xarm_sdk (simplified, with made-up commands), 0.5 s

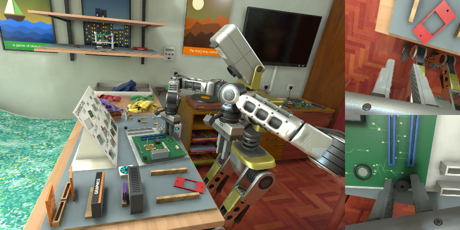R 363 -157 52, 0 0 -100, 42 -91 0, 26. L 288 299 206, 0 0 -100, 6 -100 0, 26. Base. Camera 614 822 558, -24 -90 -36, -97 23 8
right.set_servo_cartesian([362.7, -157.3, 52.3, 179.8, -0.2, 25.1])
right.set_gripper_position(198)
left.set_servo_cartesian([288.2, 299.2, 206.2, -179.8, -0.1, 3.3])
left.set_gripper_position(199)
base.move(0.0, 0.0, 0.0)

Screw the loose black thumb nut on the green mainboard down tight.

right.set_servo_cartesian([362.5, -157.2, 52.3, 179.8, 0.3, 50.3])
left.set_servo_cartesian([288.2, 299.2, 206.5, -179.8, -0.1, 3.3])
left.set_gripper_position(196)
base.move(-0.1, 0.1, 0.0)
